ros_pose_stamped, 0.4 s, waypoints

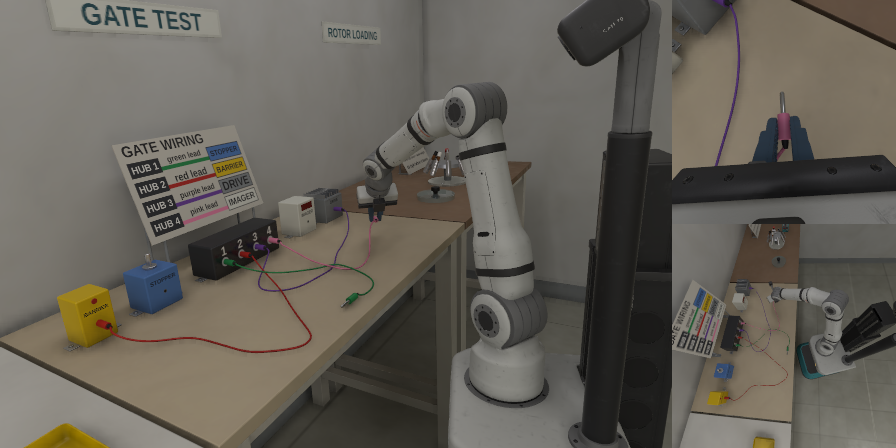R 402 -447 67, 19 -55 -81, -94 -34 0, 14. Base. Camera 144 885 463, 26 -92 -29, -96 -25 -8
pose: {position: {x: 0.4018, y: -0.4466, z: 0.0666}, orientation: {x: 0.779, y: -0.547, z: 0.249, w: 0.178}}
gripper: {position: 0.0135}
base: {forward: 0.0000, left: 0.0000, turn_left: 0.000}

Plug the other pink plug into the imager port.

pose: {position: {x: 0.4647, y: -0.4466, z: 0.0678}, orientation: {x: 0.880, y: -0.356, z: 0.292, w: 0.114}}
gripper: {position: 0.0002}
